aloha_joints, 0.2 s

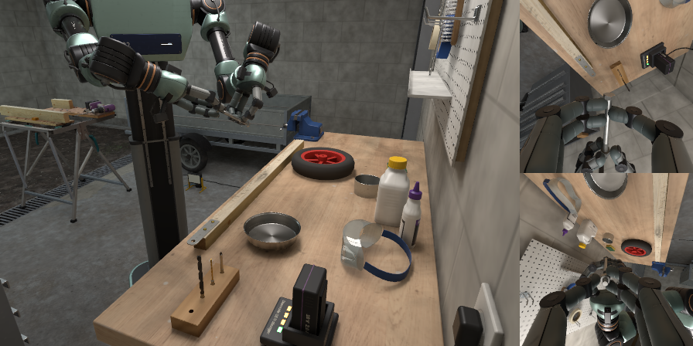R joints 57 -12 42 55 -92 167, 643 90 1229, -9 87 -48, -90 -28 -33, 6, tips 0 -17 146, 12 8 147, -12 5 147. L joints 33 2 94 28 -99 -158, 637 152 1186, 40 -43 -81, 91 28 30, 0, tips 0 11 129, 12 -6 130, -12 -6 130. Torso joints 918. Camera 1409 -112 1390, -86 35 -38, 38 93 0
[0.573, 0.043, 1.636, 0.492, -1.733, -2.750, 0.00, 0.000, 0.011, 0.129, 0.012, -0.006, 0.130, -0.012, -0.006, 0.130, 0.989, -0.214, 0.739, 0.953, -1.601, 2.921, 0.05, 0.000, -0.017, 0.146, 0.012, 0.008, 0.147, -0.012, 0.005, 0.147, 0.918]

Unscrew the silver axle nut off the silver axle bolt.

[0.573, 0.044, 1.636, 0.493, -1.733, -2.750, 0.00, 0.000, -0.003, 0.119, 0.012, 0.004, 0.123, -0.012, 0.007, 0.120, 0.996, -0.214, 0.724, 0.954, -1.596, 2.794, 0.00, 0.000, -0.008, 0.143, 0.012, 0.003, 0.144, -0.012, 0.000, 0.144, 0.918]
